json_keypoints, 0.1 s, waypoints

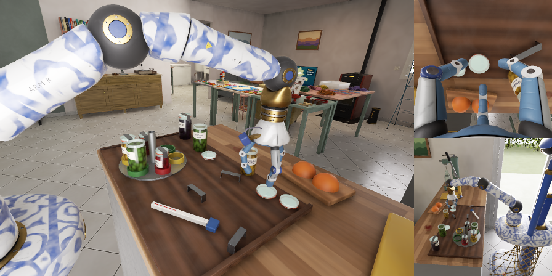R 647 -140 78, -1 0 -100, 50 87 -1, 64, tips 0 -40 146, 35 20 146, -35 20 147. Base. Camera 244 -432 366, 54 75 -38, 81 -58 3
{"arm": {"points": [647.8, -140.1, 197.8, 625.9, -176.9, 78.0, 667.6, -103.8, 77.5], "thumb": [0.0, -40.3, 146.4], "index": [34.5, 20.1, 146.5], "middle": [-34.6, 20.0, 146.5]}, "base": [0.0, 0.0, 0.000]}

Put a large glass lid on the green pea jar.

{"arm": {"points": [655.5, -150.4, 184.4, 634.8, -187.0, 64.4, 677.1, -113.7, 64.5], "thumb": [0.0, -40.4, 146.4], "index": [34.4, 19.9, 146.5], "middle": [-35.3, 20.3, 146.5]}, "base": [0.5, 0.5, -0.001]}
